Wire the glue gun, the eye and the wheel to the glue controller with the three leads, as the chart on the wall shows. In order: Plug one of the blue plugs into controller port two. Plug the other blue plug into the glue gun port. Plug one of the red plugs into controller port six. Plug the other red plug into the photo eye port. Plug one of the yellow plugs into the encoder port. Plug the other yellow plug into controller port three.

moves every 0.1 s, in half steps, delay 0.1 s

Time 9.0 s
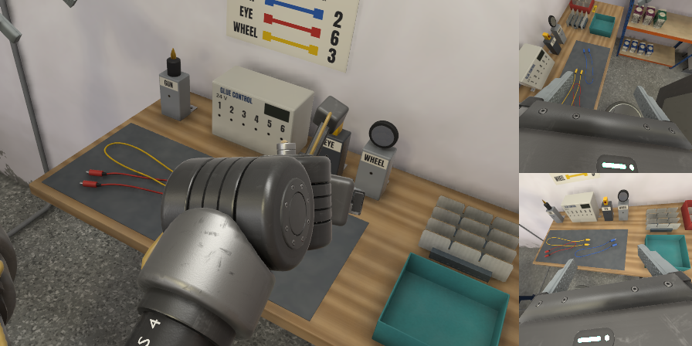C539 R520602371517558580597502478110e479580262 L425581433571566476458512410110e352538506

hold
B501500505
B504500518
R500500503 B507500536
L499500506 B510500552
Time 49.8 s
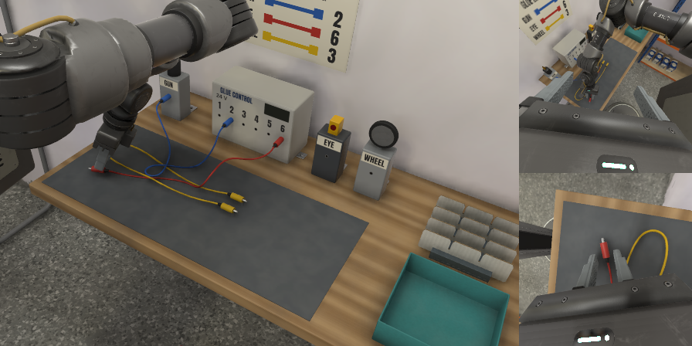C539 R420686480462592505513500599030e489583452 L407565458575566501491512401110e313523501

R490522500
hold
hold
hold
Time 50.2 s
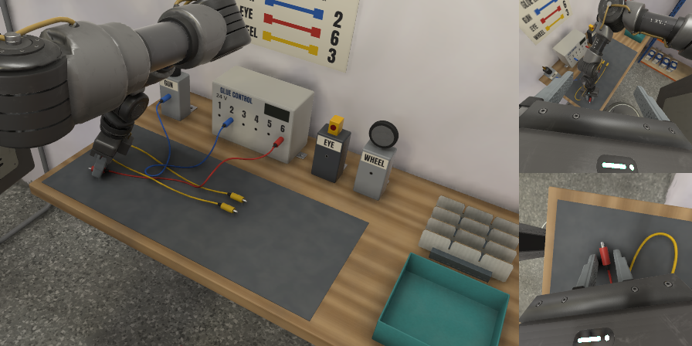C539 R418691481462592505513500599030e487588453 L406565458575566501491512401110e313522501

R500500500500500500470
hold
hold
R500500500
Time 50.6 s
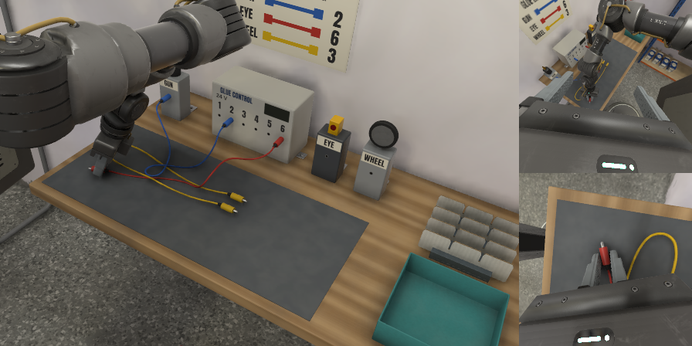C539 R418691481462592505513500599019e487588453 L407565458575566501491512401110e313523501

hold
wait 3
R503492500500502500500
R509480499500506500500
R523458498500518500500
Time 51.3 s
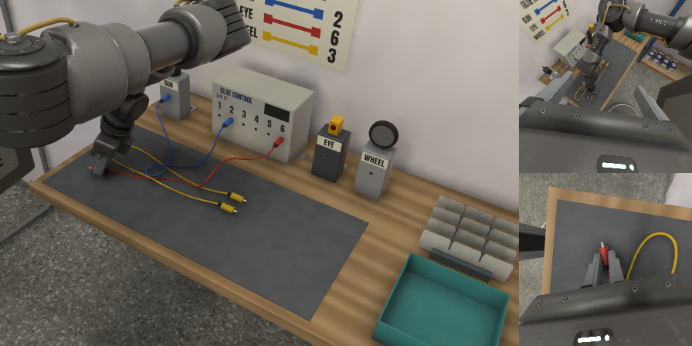C539 R418691481462592505513500599013e487588453 L406565458575566501491512401110e313523501

R541440496500530500500e546454475
R569428493500546500500e569442456
R591428490500558500500e581444441
R608444488500562500500
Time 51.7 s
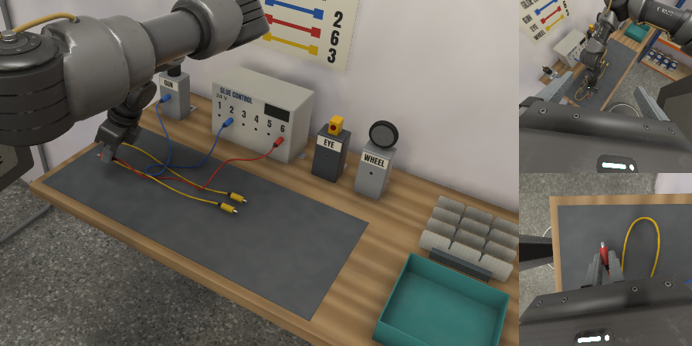C539 R426680480464592513533500594013e496579448 L406565458575566501491512401110e313522501

R616464485500560500500
R625484483500560500500
R629496483500558500500e568494416
R634500482500556500500e561494413
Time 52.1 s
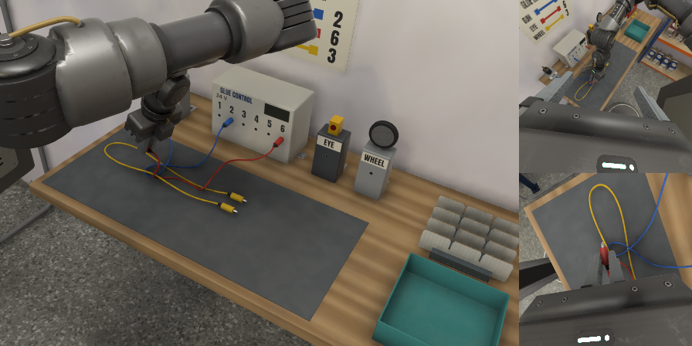C539 R450671477473592527571500571013e514573431 L407565458575566501491512401110e313522501

R632500483500556500500e555504408
R636498481499558498500e552514407
R637500480499560498500e541512413
R637500480500560500500e533502421
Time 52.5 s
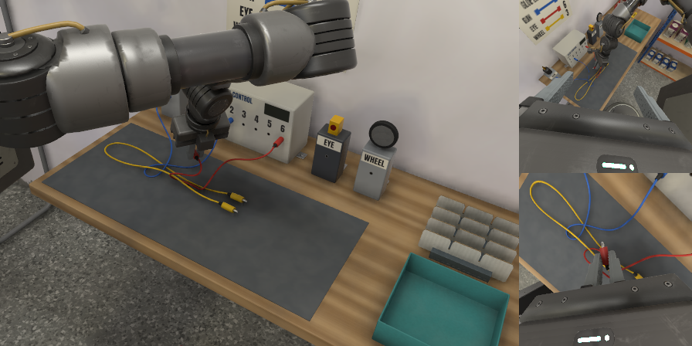C539 R478671473486592536593500536013e526574412 L407565458575566501491512401110e313522501

R634498479500558500500
R633498478499558498500
R634498479499558498500
R631500482499556498500
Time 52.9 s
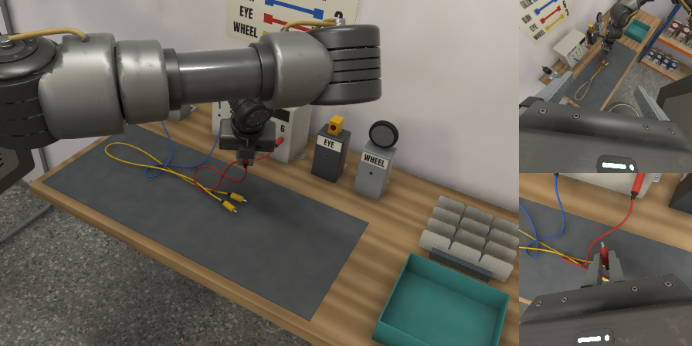C539 R506671469502592538600501495013e531574396 L407565458575566501491512401110e313522501

R626502485502554499500e506498474
R614510496502546499500
R593518511499534498500
R563522527499520498500
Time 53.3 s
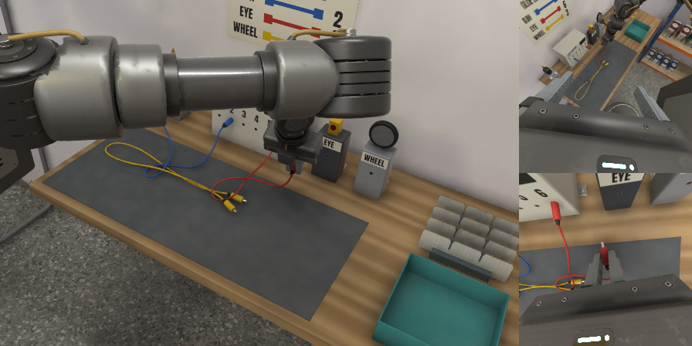C539 R532672466515592535591501458013e533574390 L407565458575566501491512401110e313522501

R538522534
R521514530
R510506518
R504498509
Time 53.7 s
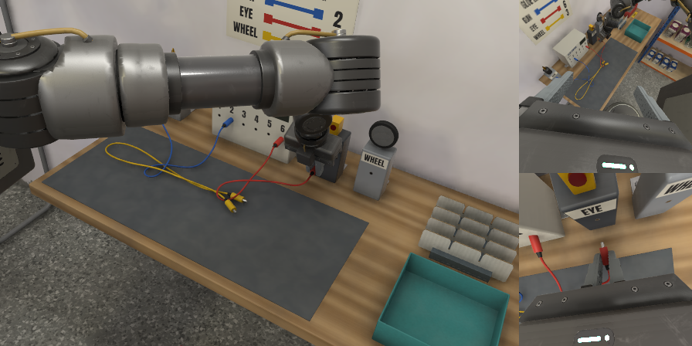C539 R542676472519593533587500450013e531577397 L407566458575566501491512401110e313522501

hold
R500500500
hold
hold
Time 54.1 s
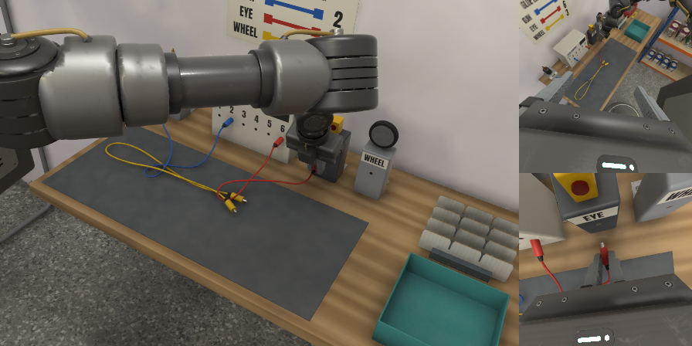C539 R543676473519592533587500450013e531578398 L407565458575566501491512401110e313522501

R505500507500502500500
R509498513
R513498522
R516500526
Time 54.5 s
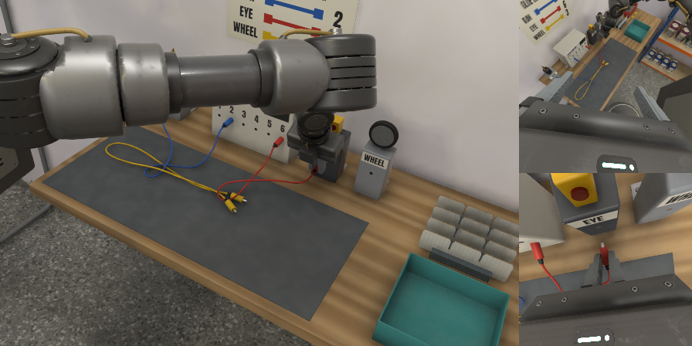C539 R544676474519592533586500449013e530578399 L407565458575566501491512401110e313522501

R515500529
R514500524
R512500524
R512500521
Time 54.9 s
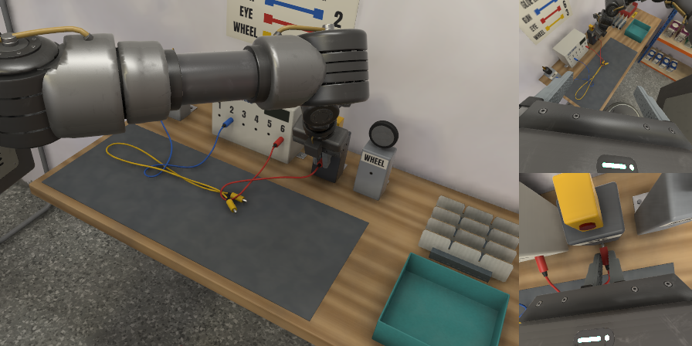C539 R547676479519593533586500450013e529579404 L407565458575566501491512401110e313522501

R513500522
R517500525
hold
R511500519
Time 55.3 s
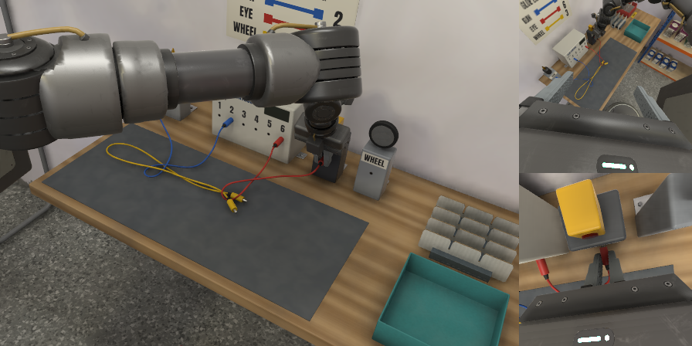C539 R548676481518593532587500450013e527579407 L406565457575566501491513401110e313522501

hold
hold
R511500516
R510500515
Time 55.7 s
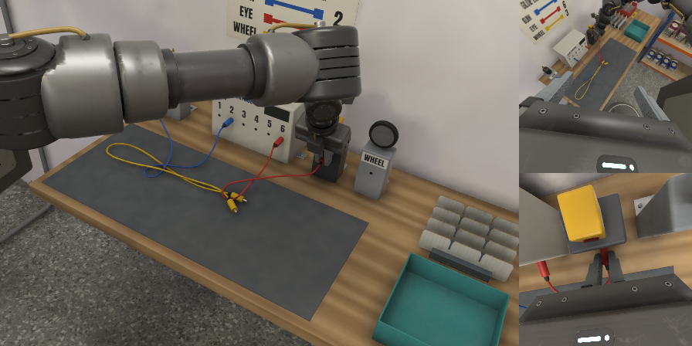C539 R548676481518593531586500450013e527579408 L406565457575566501491512401110e313522501

R507500510
R503500505
R500500500
R498498497
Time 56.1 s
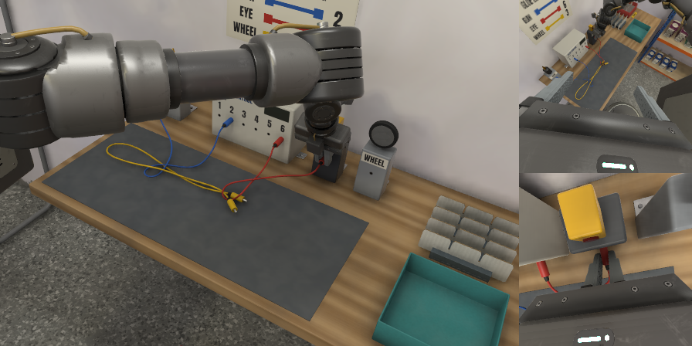C539 R548676481519593532586500450013e528579407 L406565458575566501491512401110e313522501

hold
hold
hold
R498498497500500500513
hold
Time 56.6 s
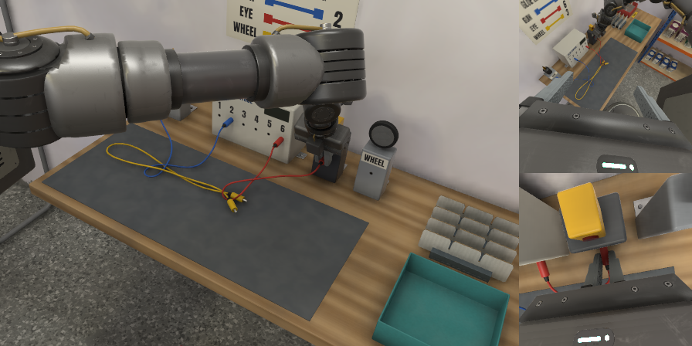C539 R548676481519592533586500449013e528579406 L407565458575566501491512401110e313522501

R498498497
hold
hold
hold
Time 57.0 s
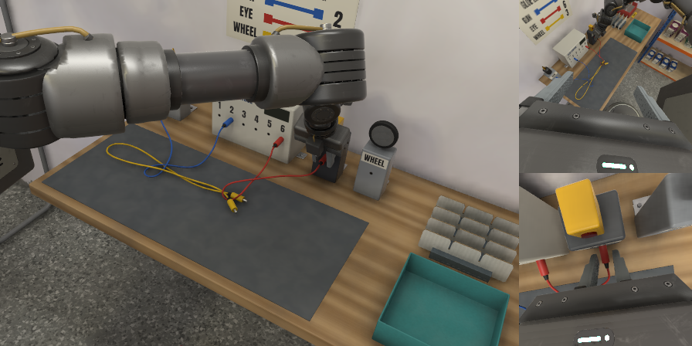C539 R548676480519592533586500449026e528579405 L406565458575566501491512401110e313522501

R499492498
R493480493500502500504
R485468486500510500500e507474485
R476464480500524500500
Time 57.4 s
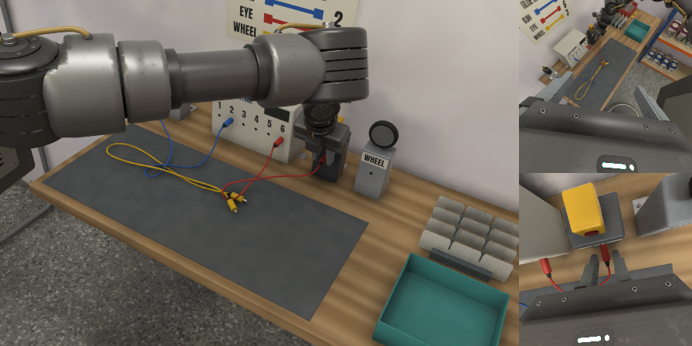C539 R547674480520592533586500449026e529578404 L407565458575566501491512401110e313522501

R464472476500544500500
R452484477500560500500
R445498477500572500500
R441506478500580500500
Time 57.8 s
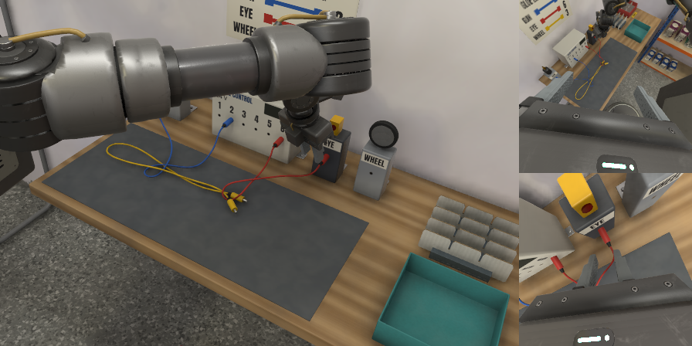C539 R539668475529592525564500423030e529574404 L407565457575566501491512401110e313523501

R438510478497582500500e465508578
R438508478497584500500e456500587
R434508475498586501500e448486593
R433510474500586500500e443478589 Le496506498
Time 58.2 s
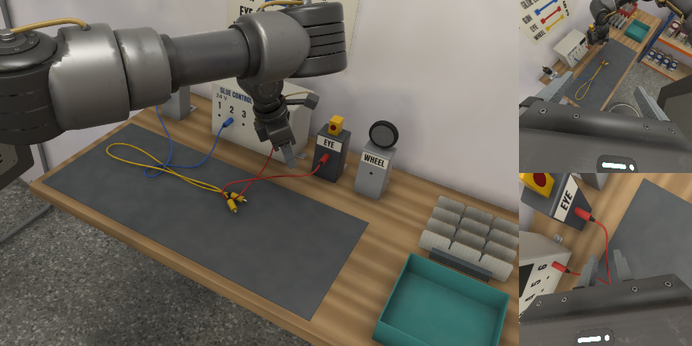C539 R526670470538592504511500401030e522575418 L407566458575566501491512401110e313522502

R433506474499586498500e441478580 Le497502500
R431506475497586500500e443484569 Le500498500
R431508475498584501500e451488556
R432508477498582501500e456490545 Le500500500
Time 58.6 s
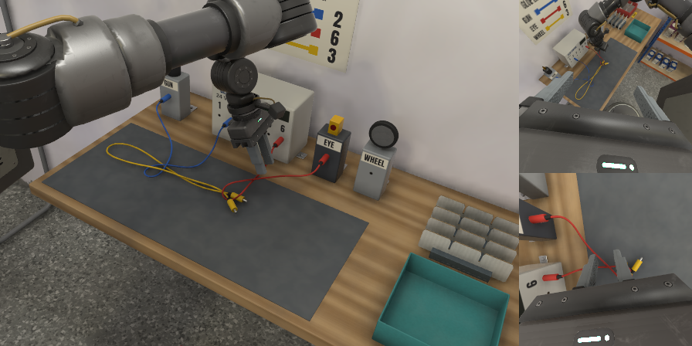C539 R512672465534592482452500412030e511571434 L406565458575566501491512401110e313522501

R433512478500578500500e469500532
R437518480500572500500e474508523
R446522486498556501500e485514518
R460530489498538501500e491526511
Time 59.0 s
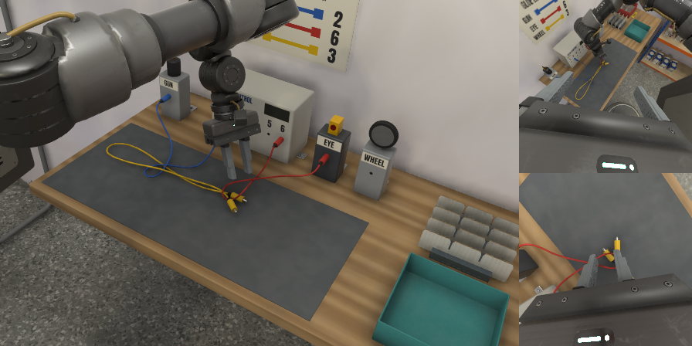C539 R499674461520592467414500449030e504571441 L407565458575566501491512401110e313522501

R475530493500520500500
R488520496
R494512499
hold
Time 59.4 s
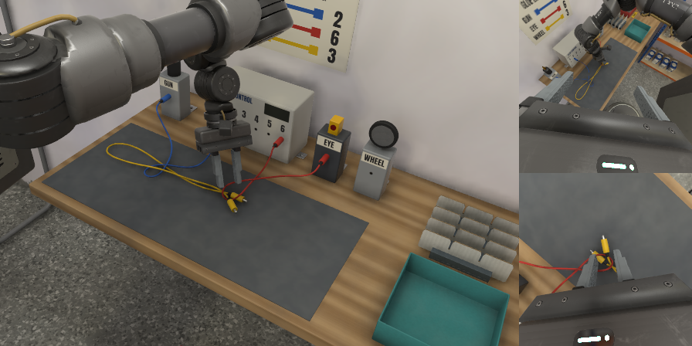C539 R495680460516592464408500460030e502575443 L407565458575566501491512401110e313522501

hold
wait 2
R504514492500500500490
R507530485
R508548477500502500500
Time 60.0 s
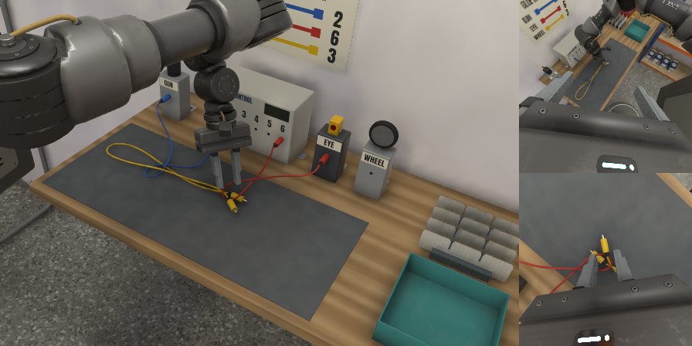C539 R495681459516592465408500460030e502576443 L406565458575566501491512401110e313522501

R510552479
R507542483
R503522490
R502514496500500500481
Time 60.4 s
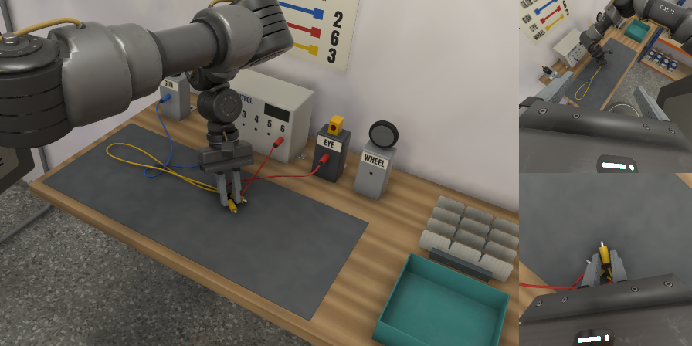C539 R496690455515592464408500461019e504583441 L407565458575566501491512401110e313522501

hold
hold
hold
hold
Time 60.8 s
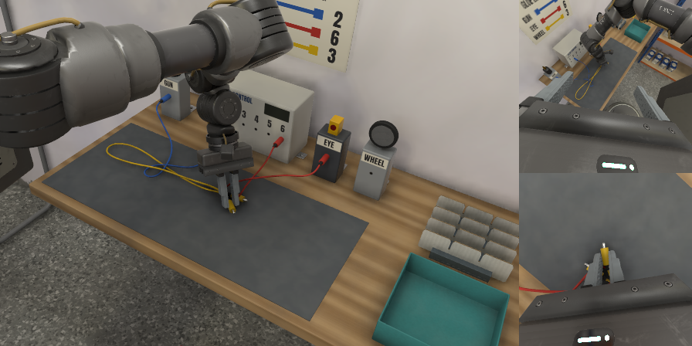C539 R496690455515592464408500461013e504584441 L406565458575566501491512401110e313522501

hold
R504500499501496502500
R512490499501492502500
R525464497500482500500
R541440496500470500500e519440489
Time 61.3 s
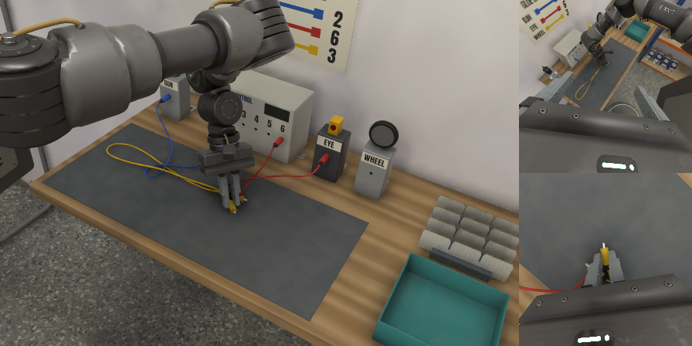C539 R497690455515592465408500460013e505583440 L406565458575566501491512401110e313522501

R557426494500454500500
R573424493500440500500
R582440492499430498500
R586456494499424498500e545464442
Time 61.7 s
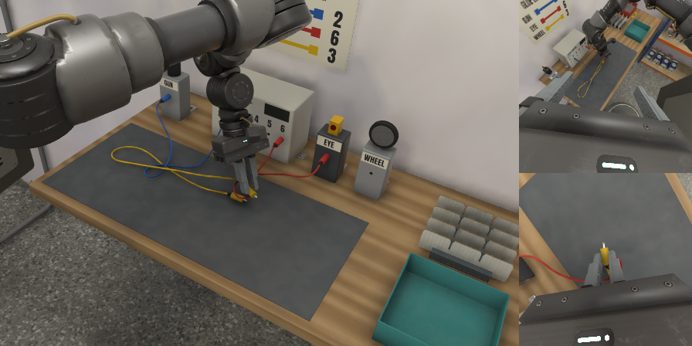C539 R508676454525592471426500433013e510569435 L406565458575566501491512401110e313522501

R584478495500422500500e555488425
R581490494500422500500e562514410
R579498494500420500500e563524395
R577498495500422500500e559530386
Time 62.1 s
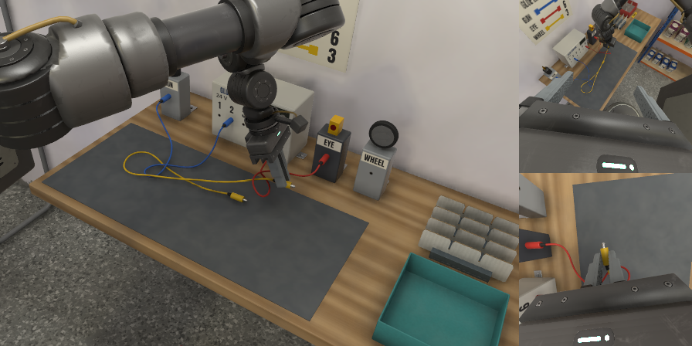C539 R525670453537592489472500404013e520566421 L407565458575566501491512401110e313522501

R578498497502420499500e554536372
R580498495502418499500e545530369
R577500495502418499500e533522377
R575496496502420499500e522506395
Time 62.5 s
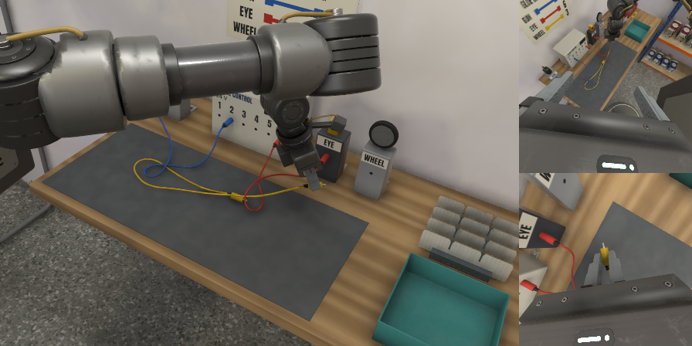C539 R541670452537592510528499404013e531572396 L407566458575566501491512401110e313523501

R571500497500422500500
R567504502501426502500
R561510514503440500500e502522472 Le499500498
R552518525503456500500
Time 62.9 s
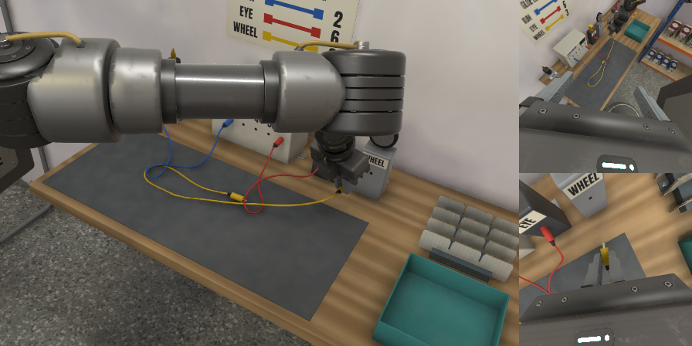C539 R557670451526592528574500432013e534574379 L407565457575566501491512401110e313522501

R540524533500474500500
R528520537
R515514529
R508504519
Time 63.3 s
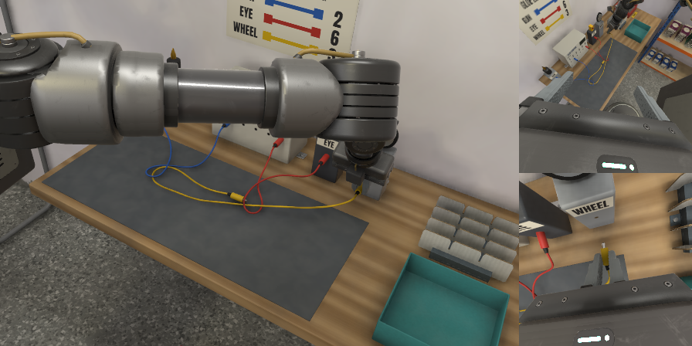C539 R565674456519592533586500449013e534578384 L407565457575566501491512401110e313522501

hold
hold
R500500500500498500500
hold
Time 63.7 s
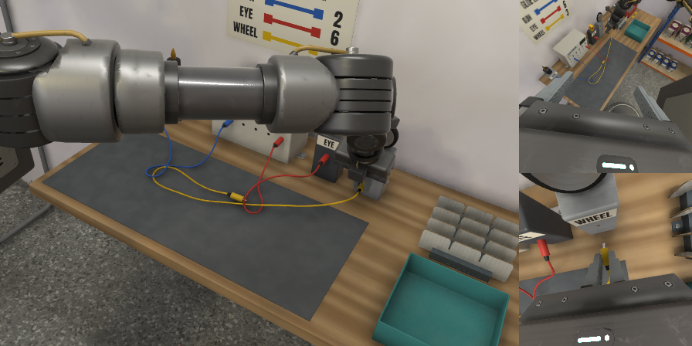C539 R567675459520592533586500449013e533578386 L407565458575566501491512401110e313522501

R498500501500500500500
hold
R501498502
R506500508
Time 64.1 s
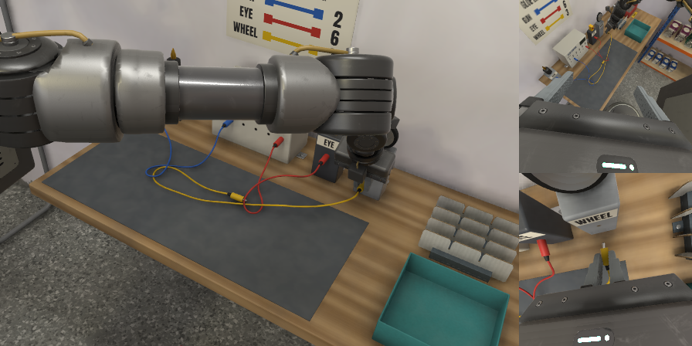C539 R567675459520592534586500450013e533578387 L407565458575566501491512401110e313522501

R509500520
R512500528
R515498531
R514500527
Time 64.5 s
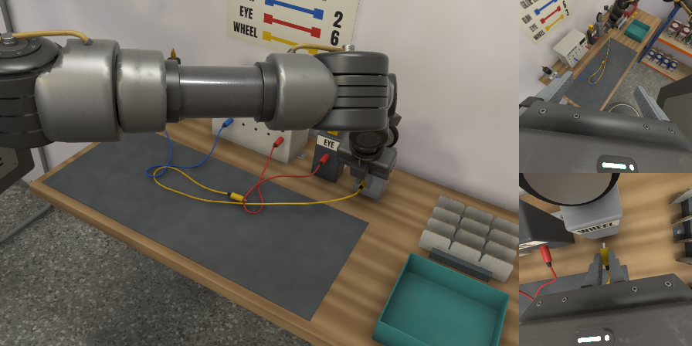C539 R569675463519592534586500450013e532579391 L407565458575566501491512401110e313522501

R513500522
R512500521
R512498524
R513498525
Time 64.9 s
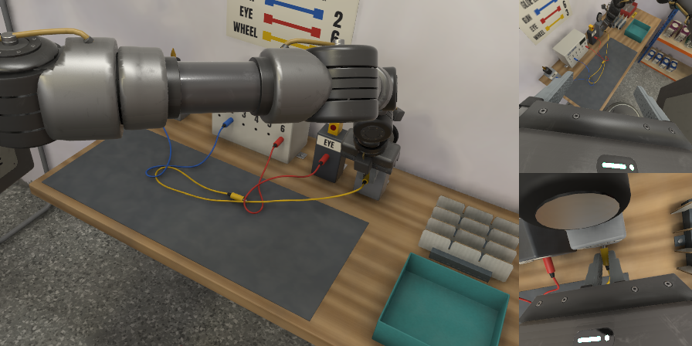C539 R571675467519593533586500450013e531580397 L406565457575566501491512401110e313522501

R514500524
R509500520
hold
hold
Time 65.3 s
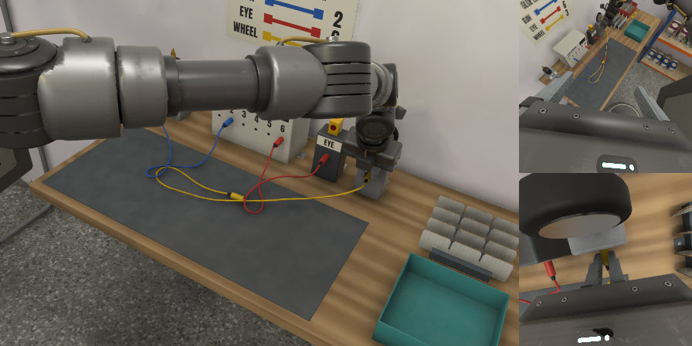C539 R572675468518593532586500450013e530581400 L406565457575566501491512401110e313522501

R505500514
R503500508
R501500504
R499500498
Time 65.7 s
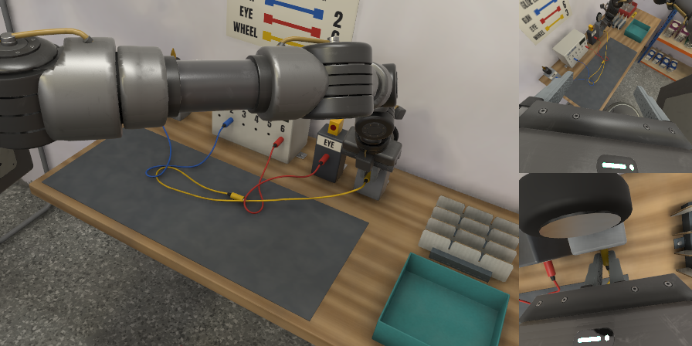C539 R572675468519593532586500449013e530581399 L406565457575566501491512401110e313522501

hold
R497498500
hold
R499498498
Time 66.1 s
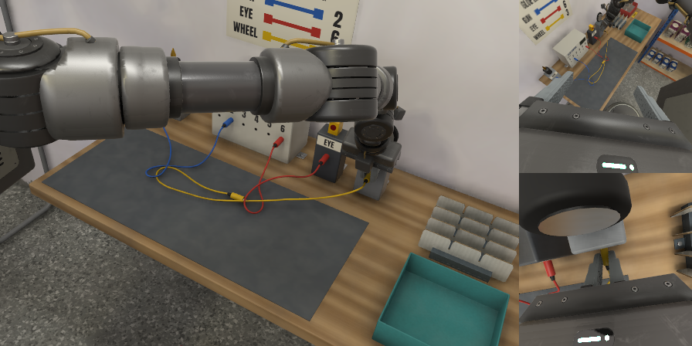C539 R572675468520592533586500450013e531581397 L407565458575566501491512401110e313522501

hold
R498498497500500500513 L499500498
R497498500 L499500498
hold
hold
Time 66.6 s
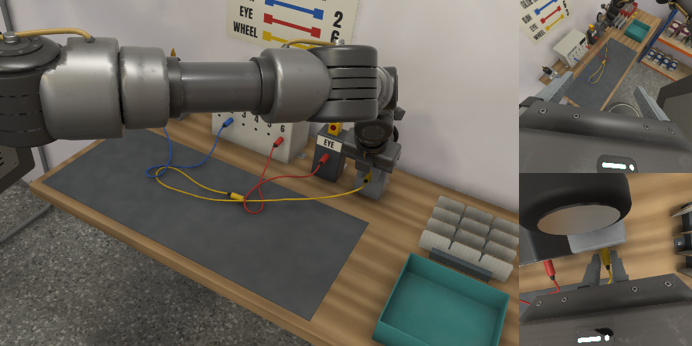C539 R572675467520592533586500450026e531581397 L407566458575566501491512401110e313522501

R500500500
hold
hold
hold
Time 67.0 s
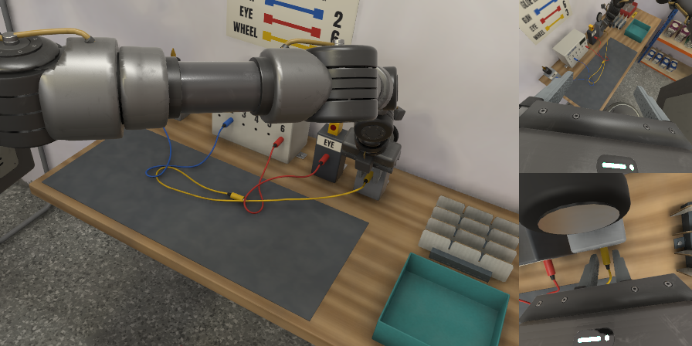C539 R572675467520592533586500449026e531581397 L407566458575566501491512401110e313522501

hold
R497490495
R493480493500502500504
R478470489500510500500
R459468487500520500500
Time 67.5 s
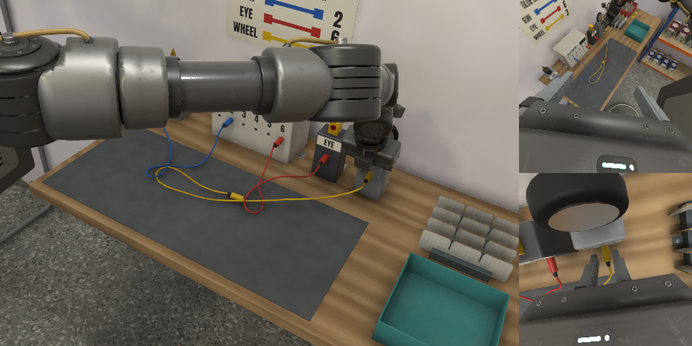C539 R571673466520592533586500448028e531579395 L407566458575566501491512401110e313522501

R429474489500540500500
R402488493500558500500e499488508
R385500500500570500500e491496543
R377508503498576501500e479504578
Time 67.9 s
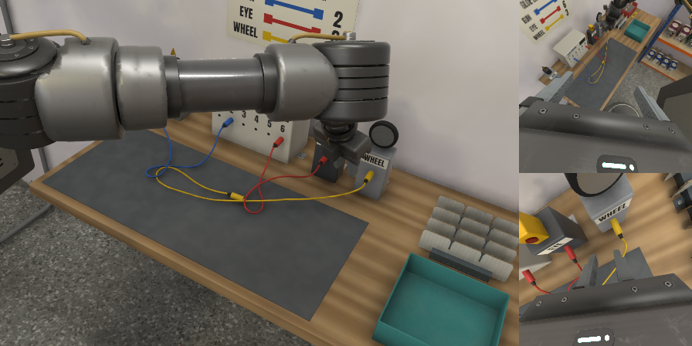C539 R555668464529592526565500424030e532576391 L407565457575566501491512401110e313522501

R369512501498580501500e466510605
R368514500498582501500e454510620
R365514499498582501500e437498634
R365514499498580501500e419476642 Le498500501
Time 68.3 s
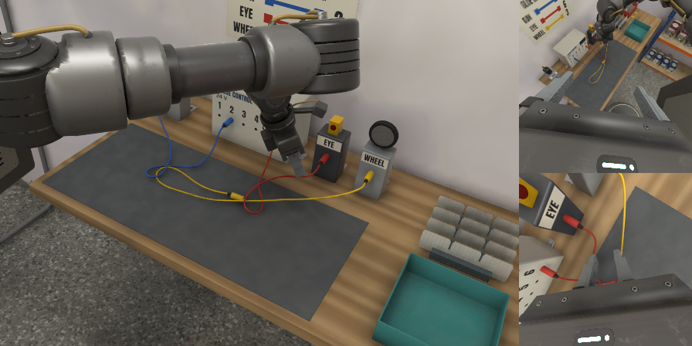C539 R532670465537592509521501402030e527577410 L407566458575566501491512401110e313522501

R370516498498576501500e409466635 Le502500499
R378520497498572501500e403472616
R401526498497556500500e425498584
R428532499498538501500e449520553
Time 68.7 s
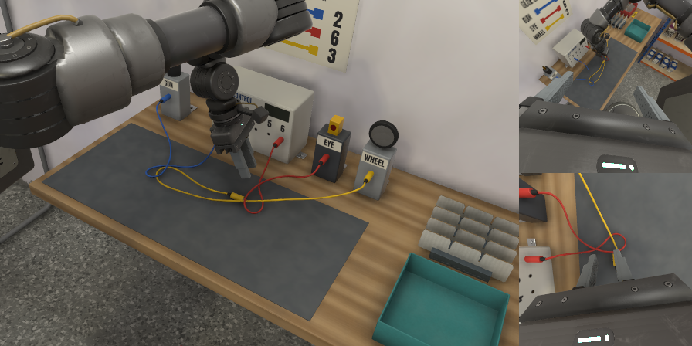C539 R503674464536592487464501407030e510572436 L406566458575566501491512401110e313522501

R460532499498520501500e471528528
R483524500498508501500
R494514499
R497504500
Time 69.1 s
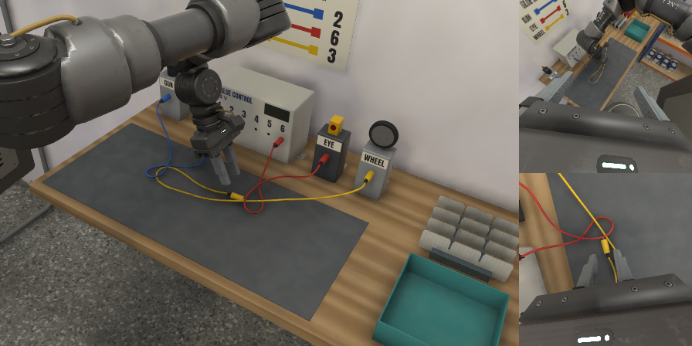C539 R495680464534592482452500412030e502576443 L407566458575566501491512401110e313522501

hold
hold
hold
R506514498501498502490
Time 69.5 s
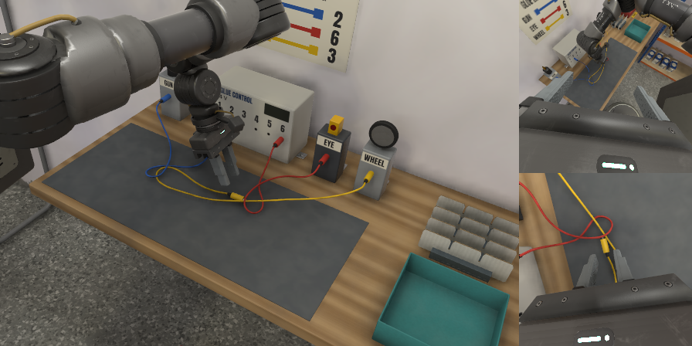C539 R495680464533592482452500412030e502576443 L406565458575566501491512401110e313522501

R511530495501494502500
R518544490500492500500
R520548491
R515538494500496500500
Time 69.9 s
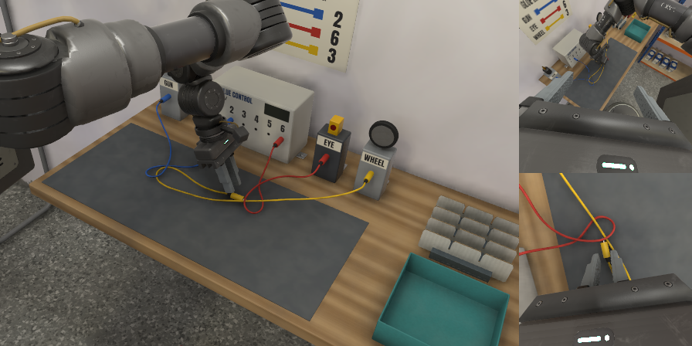C539 R497685463533593483455500411020e503580442 L407565458575566501491512401110e313522501

R509522496
hold
hold
R500500500500500500480
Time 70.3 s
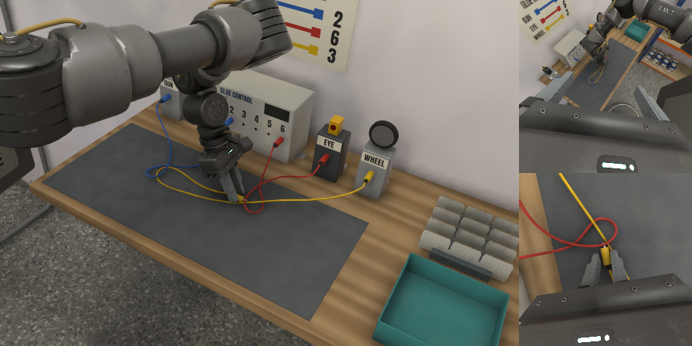C539 R499691463534593483456500410020e503584441 L407565458575566501491512401110e313522501

hold
hold
hold
hold
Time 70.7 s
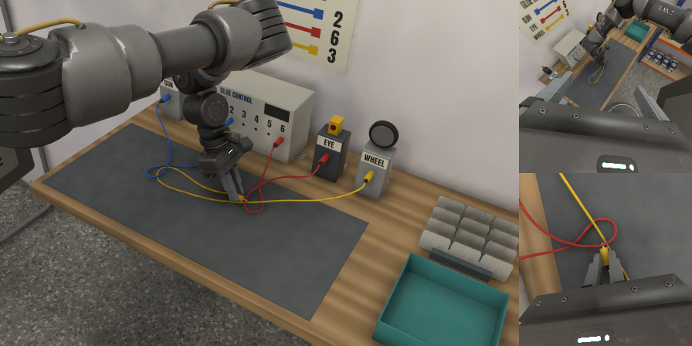C539 R499691462534593483456500410013e503584441 L407565458575566501491512401110e313522501

hold
R500492503
R499480506500496500500
R496460512500486500500
R492442523500476500500
R488430535500462500500e493438507
